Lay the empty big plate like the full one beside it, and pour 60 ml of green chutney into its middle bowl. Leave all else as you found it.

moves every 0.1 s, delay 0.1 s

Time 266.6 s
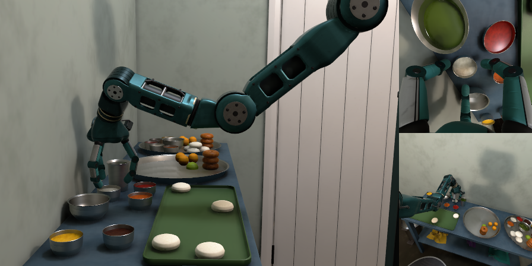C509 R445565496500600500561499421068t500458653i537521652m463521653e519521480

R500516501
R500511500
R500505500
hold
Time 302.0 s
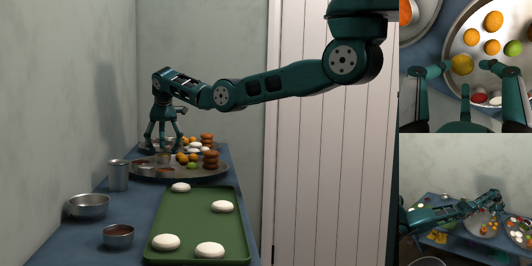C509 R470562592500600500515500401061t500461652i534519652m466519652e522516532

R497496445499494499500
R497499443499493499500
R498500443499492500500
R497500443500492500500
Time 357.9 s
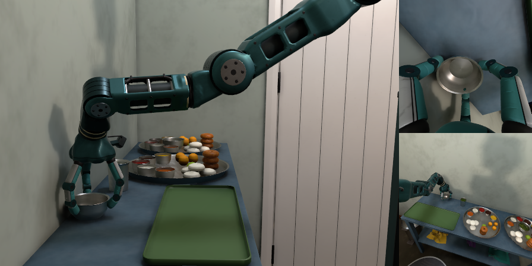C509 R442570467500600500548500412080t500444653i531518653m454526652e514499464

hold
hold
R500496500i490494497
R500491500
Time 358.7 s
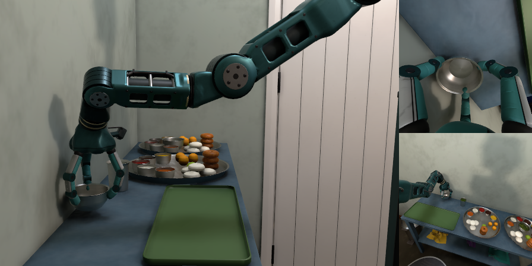C509 R442564468500600500548500412076t500446652i530517652m456526652e516502465

R512474520500502500500
R515479526500502499500
R519483533500503499500
R521487539500504500500
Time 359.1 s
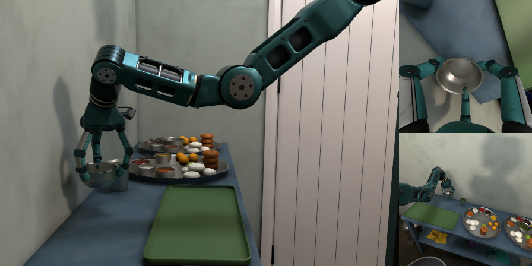C509 R447553475500600500545500411076t500446652i530517652m455526652e520507469

R523491544500505500500
R523494547500506499500
R523497550500507499500i490495497m513494498
R522500551500507500500
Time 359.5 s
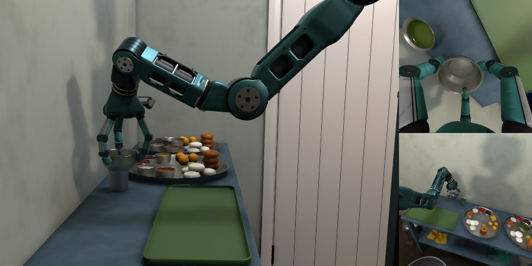C509 R456549493500600500539500408076t500446652i530517652m455526652e525514477

R521501552501507500500i490496497m513494498
R520500552501507500500i490496497m513494498
R518500552500507499500i490496497m513494498
R517500553500507499500i490496497m513494498
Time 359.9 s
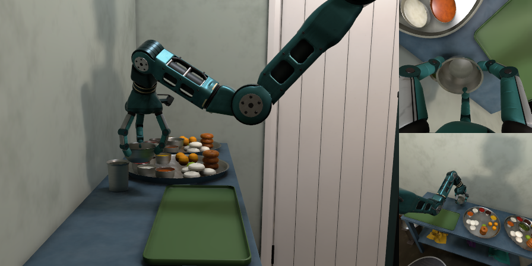C509 R465549514500600500529500404076t500446652i530517652m456526652e530517487

R515499554501508500500i490496497m513494498
R514500553501507500500i490496497m513494498
R513501553500507500500i490496498m513494498
R512504553500506500500i490496498m513495498
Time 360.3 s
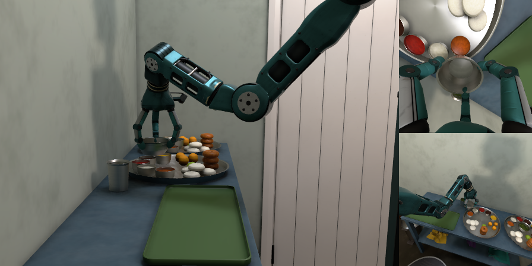C509 R472549537500600500519500402076t500446652i530517652m456526652e532516498

R509507550501505500500i490496497m513495498
R508511545501505500500i490496497m513495498
R506515538501504501500i490496497m513495498
R504519532501503501500i490496497m513495498
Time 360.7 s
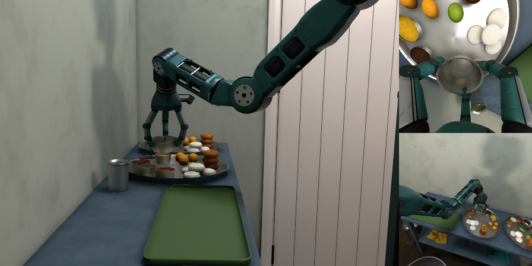C509 R476552558501600500511499401076t500446652i530517652m456526652e532512508

R503523524i490496497m513495498
R502526518500501500500i490497497m513495498
R501526511500501500500i490497497m513495498
R500523506i490497497m513495498
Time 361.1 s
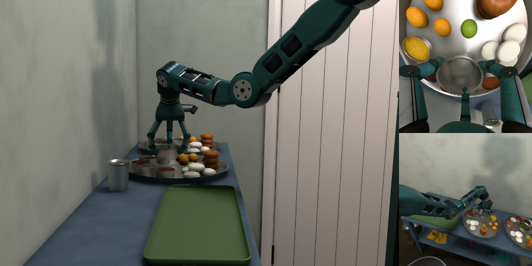C509 R478561568500600499508499400076t500446652i530517652m456526652e533510513

R500517501i490497497m513495498
R500510499i490497497m514495498
R500505499i490497497m514495498
Ri490497497m514495498
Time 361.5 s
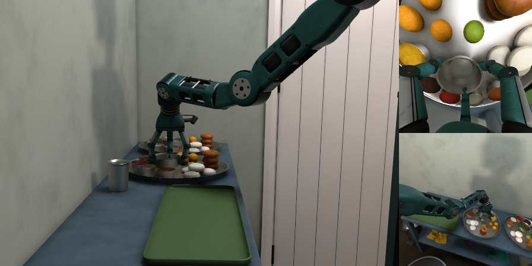C509 R477569570500600500507500400076t500446652i530517652m456526652e532509514

R500500500i490497497m514495498
Ri490497497m513495498
Rt500506500i492498498m510497499
Rt500502500i497499500m503499500
R500499500t500499500i501500500m499500500
Rt500499500i501501500
Rt500498500i502501500m499501500
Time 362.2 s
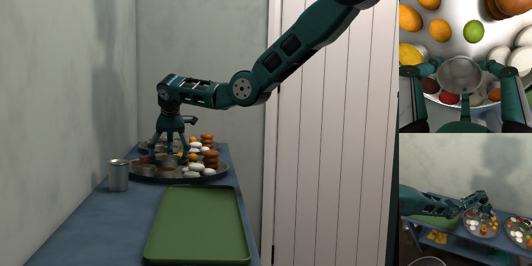C509 R477569570500600500507500400079t500444652i531518653m454526652e533509514

Rt500498500i502501500m498501500
Rt500495500i506503500m495503500
Rt500490500i515509500m491505500
Rt500493500i519511500m494503500
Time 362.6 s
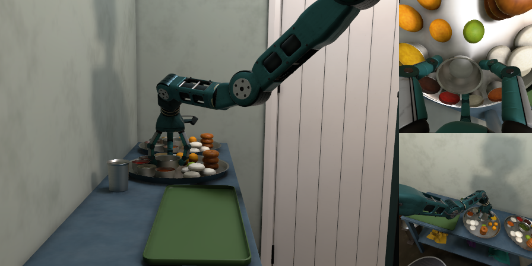C509 R477569570500600500507500400088t500440652i535520653m451528652e532509514

Rt500498500m498501500
Rt500503500
Rt500504500
hold
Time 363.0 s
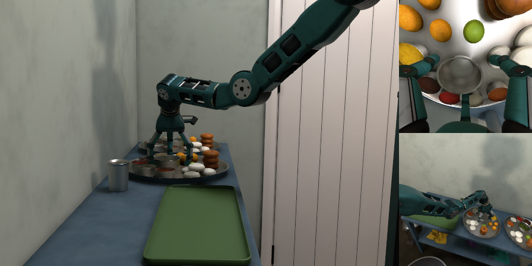C509 R477569570500600500507500400106t500438652i552530653m447531652e532509514

R499500500
R499499501
R498499501
R498499501
R498499501
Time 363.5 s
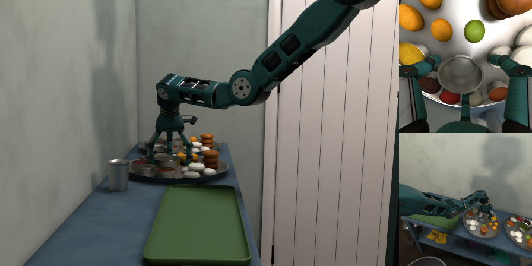C509 R477569570500600500507500400105t500439652i552530653m447531652e532509514

R498498501
hold
R499498501
hold
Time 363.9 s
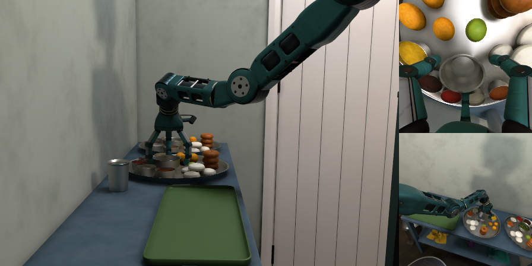C509 R476568571500600500507500400105t500439652i552530653m447531652e531508515

R499498501
R500492500
R499484499
R498477496500499500500
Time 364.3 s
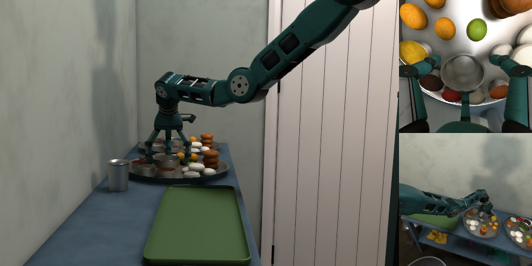C509 R476567571500600500507500400105t500439652i552530653m447531652e531508515

R496473492500498500500
R492473485500497500500
R488477479500495500500
R484481471500493500500
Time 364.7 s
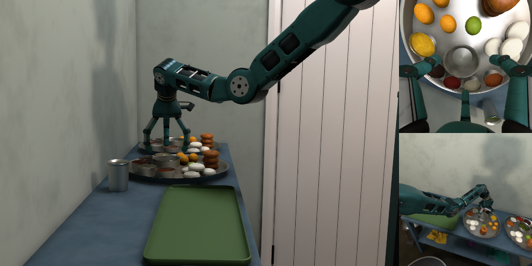C509 R474556568500600500510500400105t500439652i552530653m447531652e530508514

R481485465500492499500
R477489460500491499500
R475493457499490500500
R474497454499489500500
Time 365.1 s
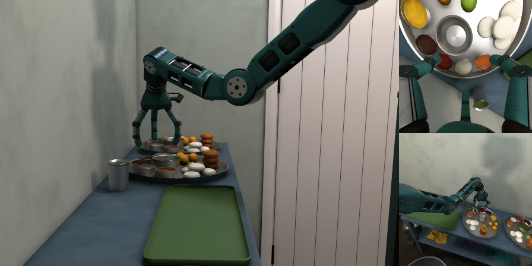C509 R467550554500600501521501402105t500439652i552530653m447531652e527508507

R474499454500489500500
R474500454500489500500
R474501454500490500500
R476502457499491500500
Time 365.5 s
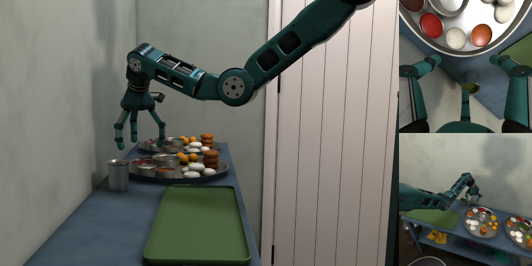C509 R456549535500600500536500407105t500439652i552530653m447531652e523508498

R479503463499492501500
R486504476500494501500
R493505488500496500500
R498504496
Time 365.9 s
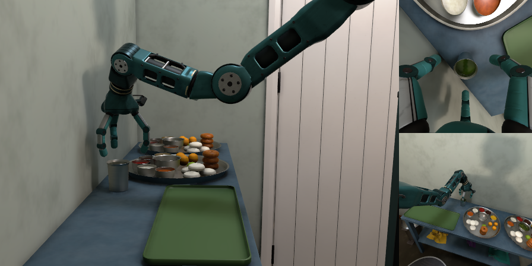C509 R447550520500600500547500412105t500439652i552530653m447531652e519506491

R499502498
hold
hold
hold
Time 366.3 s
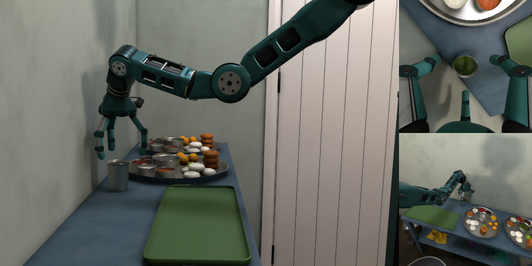C509 R446551518500600500548500412105t500439652i552530653m447531652e518505490

R500505500t500506500i495497500m505497500
R500509500t500511500i491495500m510494500
R500512500t500511500i490494500m511494500
R500512500t500507500i491495500m510494500
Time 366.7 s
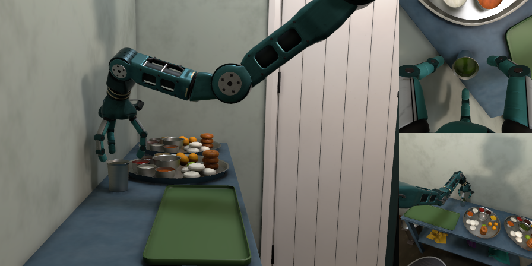C509 R446554518500600500548500412090t500447652i546527653m453527652e519506490

R500512500i496498500m504497500
R500511500t500504500i496498500m503498500
R499511500t500501500i499499500
R499512500t500506500i491495499m509495499
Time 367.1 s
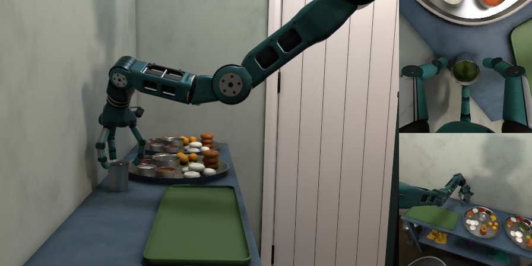C509 R446559518500600500548500412076t500453652i540523653m460523652e519506490

R499512500t500502500i499499500m501499500
R500511499t500506499i494497499m506497499
R500510499t500499500i503502500m497502500
R500510500t500499500
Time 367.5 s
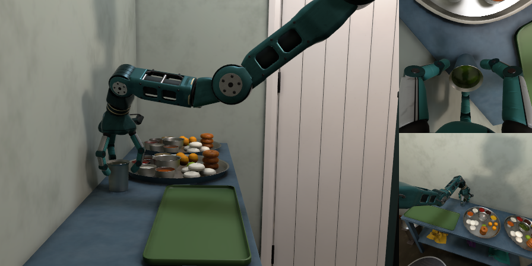C509 R446564518500600500548500412066t500457652i535520652m465520652e519506490

R500506500m496502501
R500502500
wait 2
Rt500504500i496498500m504497500
hold
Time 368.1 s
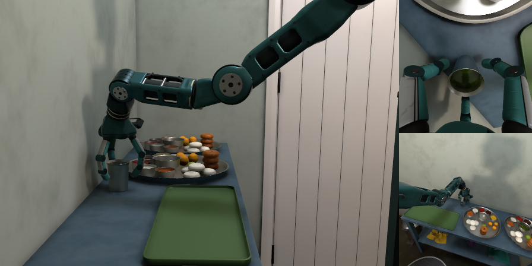C509 R446566518500600500548500412072t500456652i538522652m461522653e519506490

Rt500504500i496498500m504497500
Rt500504500i496498500m504497500
Rt500504500i496498500m504497500
Rt500504500i496498500m505497500
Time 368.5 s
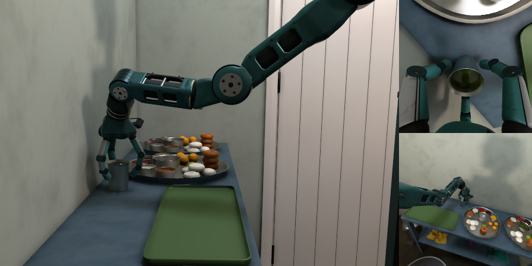C509 R446566518500600500548500412062t500460652i534520652m466520653e519506490

Rt500504500i496498500m505497500
Rt500504500i496498500m504497500
Rt500504500i496498500m501500500
Rt500499500i499500500m501499499
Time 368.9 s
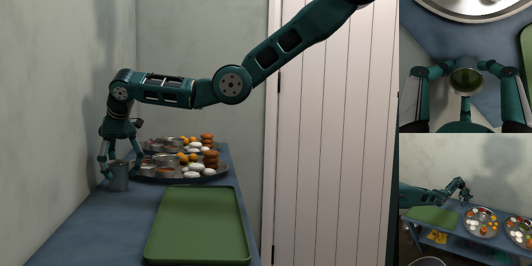C509 R446566518500600500548500412052t500466652i530517653m471517653e519506490

Rt500505499i493496498m509495497
Rt500511497i486492495m517490494
Rt500516495i480489492m521488492
hold
Rt500514495m519489492
hold
R500498500
R500494500
R500487501
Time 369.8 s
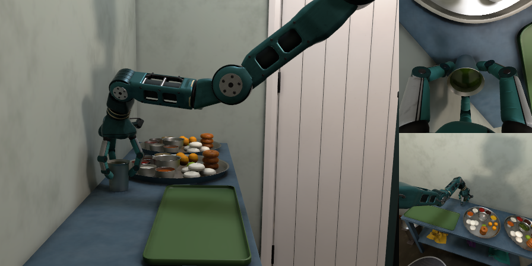C509 R446565518500600500548500412048t500468652i529517652m473516652e519506490

R501479503
R503475508500501500500
R506474513500502500500
R508477520500502500500
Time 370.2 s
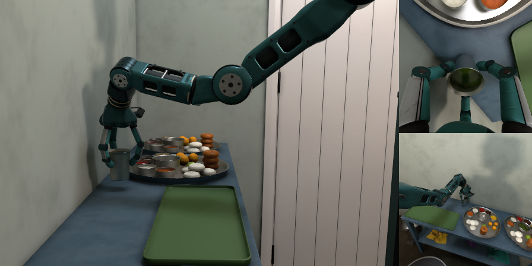C509 R447557520500600500547500412048t500468652i529517652m473516652e519506491

R510481525500503500500
R513485532500504500500
R516488538500505500500
R519491544500505500500
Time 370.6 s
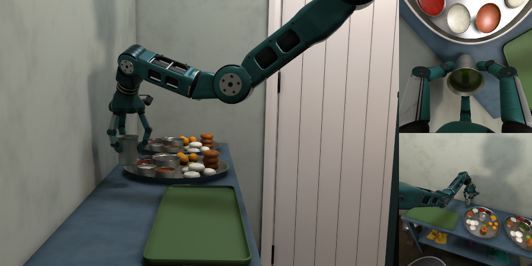C509 R451550532500600500543500410048t500468652i529517652m473516652e520506496

R520494548500506500500
R521496551500506500500
R522498552500506500500
R522500552501506500500
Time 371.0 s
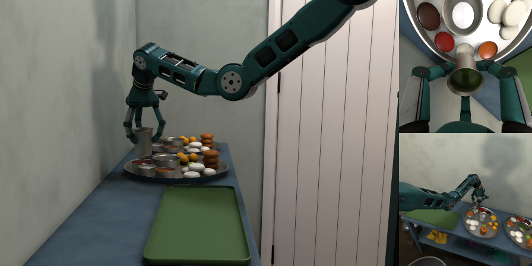C509 R460548552500600500535500406048t500468652i529517652m473516652e523505506

R522500552501506500500
R520499549500505500500
R518499543500504500500
R514499534501503500500
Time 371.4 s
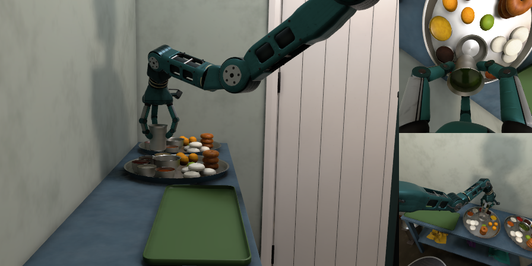C509 R468548573500600499528499404048t500468652i529517652m473516652e526501517

R510499523501503500500
R505499513
R502499505
hold
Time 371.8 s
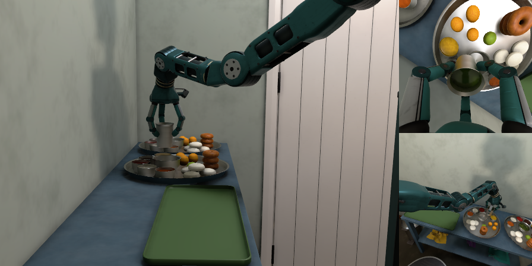C509 R472548582500600500524500403048t500468652i529517652m473516652e527497523

hold
hold
hold
R499500500503500501500
R499501499507500502500
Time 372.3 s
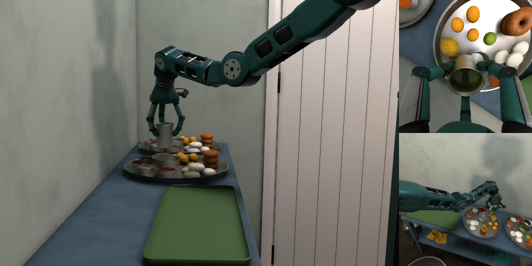C509 R472548582500600500525500403048t500468652i529517652m473516652e527497523

R499503499512500503500
R500504500516500504500
R500504501517500504500
R500504501517500504500
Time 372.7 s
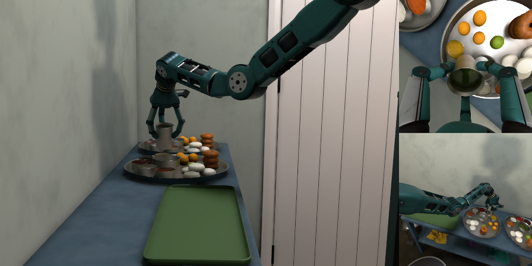C509 R472549582495598519524519405048t500468652i529517652m473516652e530506517

R500504501518500505500
R500504500518500505500t500515495i480488492m520488492
R500502500518500504500
R500501499517500504500
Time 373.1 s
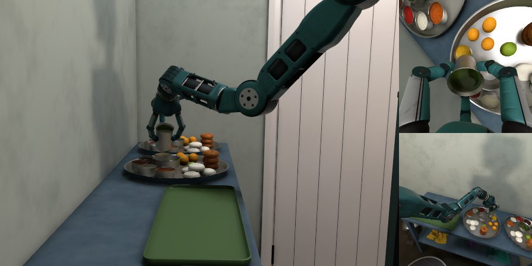C509 R471551584489590543522544413048t500468652i529517652m473516652e536515509

R500502499516500504500
R500502499514500504500
R500501500512500503500
R501501499510500502500
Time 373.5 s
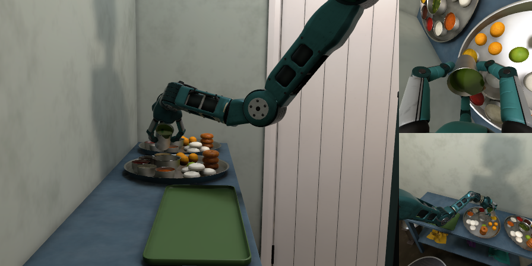C509 R471551584484578561519563425048t500468652i529517652m473516652e540521503

R501500499509500502500
R501500499509500502500
R500500499509500502500
R500501499509500502500
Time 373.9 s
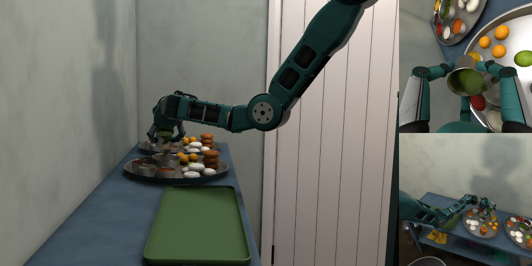C509 R471551584482568571517573434048t500468652i529517652m473516652e543523500

R501500499509500502500
R501500499509500503500
R501500499509501503500
R500500498508501502500
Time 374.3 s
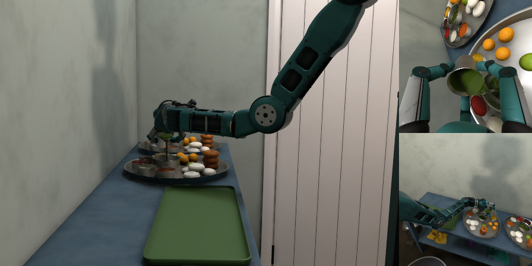C509 R471551584480558579514582444048t500468652i529517652m473516652e544524498

R500499498507500502500
R500499499506500501500
R501500499504500501500
hold
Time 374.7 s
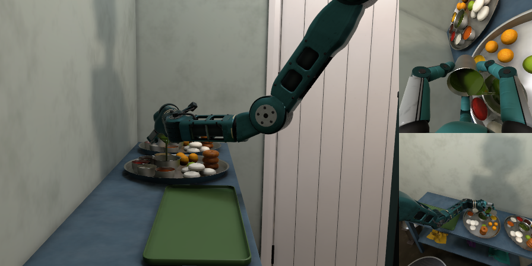C509 R471551583479549584512587452048t500468652i529517652m473516652e544524498

R500500500500500500500
hold
R500499500
hold
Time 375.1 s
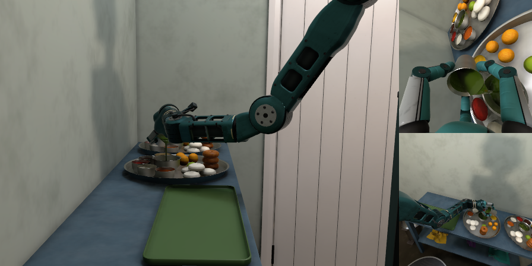C509 R471551583479549585512587452048t500468652i529517652m473516652e543524498

hold
hold
R501500500502500500500
R501500499505500501500
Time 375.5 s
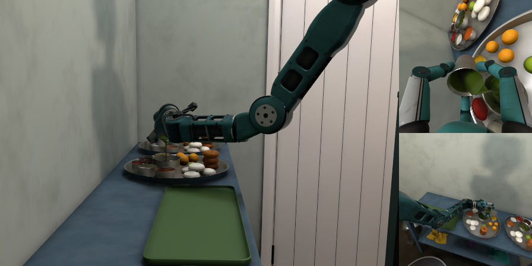C509 R471551583479549585512587453048t500468652i529517652m473516652e543524498

R501500499506500502500
R500500499505500501500
R500499499503500501500
hold
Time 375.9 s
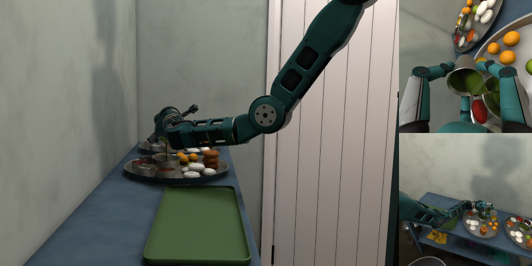C509 R471551583478542588511591459048t500468652i529517652m473516652e543524498

hold
hold
hold
hold
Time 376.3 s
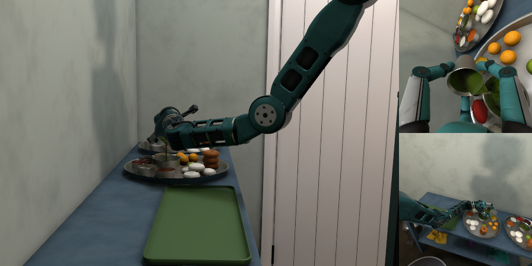C509 R471551583478542588510591459048t500468652i529517652m473516652e543524497

hold
R500500501496500499500
R500500502492500498500
R500499503487500496500
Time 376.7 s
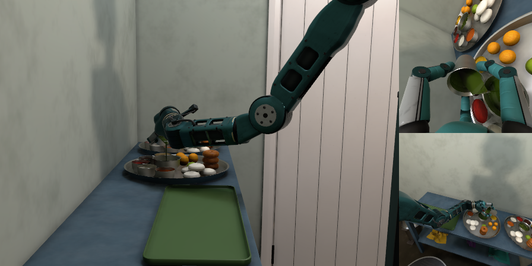C509 R471551583478545586511589456048t500468652i529517652m473516652e543524497

R500499502483500495500
R499498502481500495500
R499498502480500495500
R499497502480500495500
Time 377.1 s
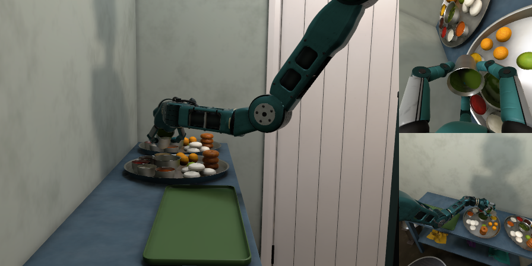C509 R471551584482566573516575436048t500468652i529516652m473516652e543524499

R499498501480500495500
R500497500480500495500
R500497500479499495500
R500496499479499495500
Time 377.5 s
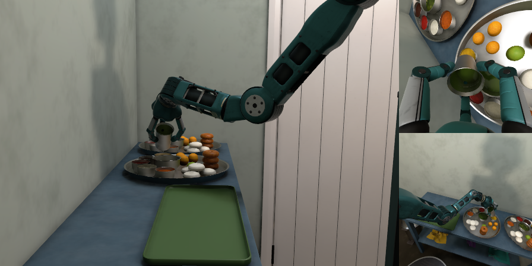C509 R471551584487585551521552417048t500468652i529516652m473516652e539519505

R500496498479500495500
R498496493480499495500
R495497485480498495500
R490498474481498495500
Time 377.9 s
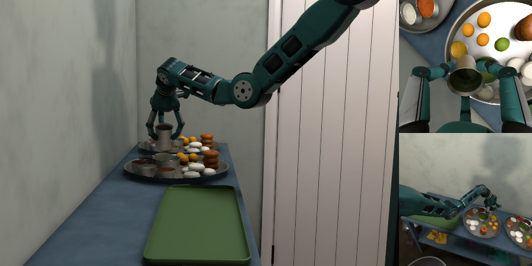C509 R471550581494597523525524406048t500468652i529516652m473516652e533511513

R486499464483497495500
R482501454488495496500
R480504449492494497500
R478505446496494499500
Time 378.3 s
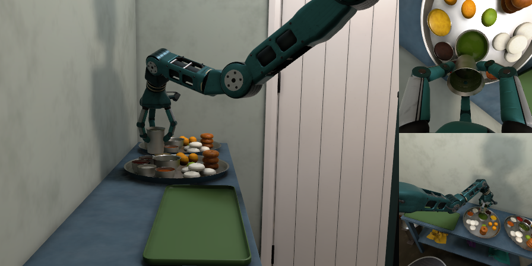C509 R465550565499600502531502405048t500468652i529516652m473516652e527504514

R478506446499494500500
R479507447500494500500
R479508448500494500500
R479510448500494500500
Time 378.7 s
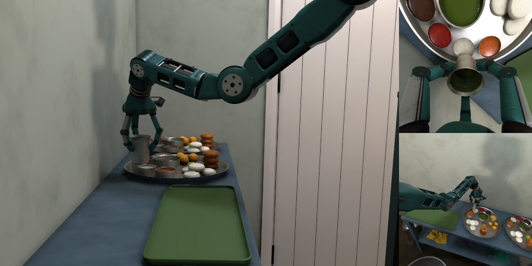C509 R456553542500600500539500408048t500468652i529516652m473516652e524507503

R480512450499494500500
R482514457499495500500
R485515465500496500500
R490516476500497500500
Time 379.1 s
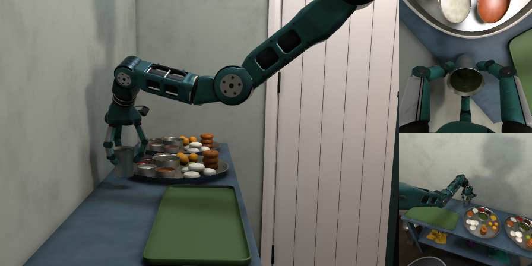C509 R448559523500600500546500411048t500468652i529516652m473516652e520507493

R494516486
R498514495
R500510499
hold
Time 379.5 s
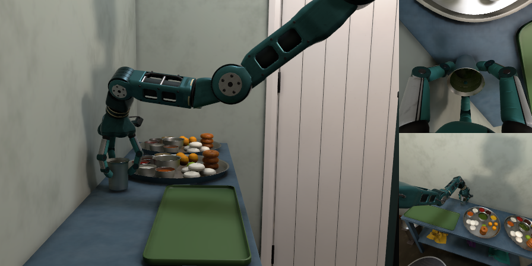C509 R446565517501600500548500412048t500468652i529516652m473516652e519506490

R500501500
R500500500
hold
Rt500512496i485491494m516491494
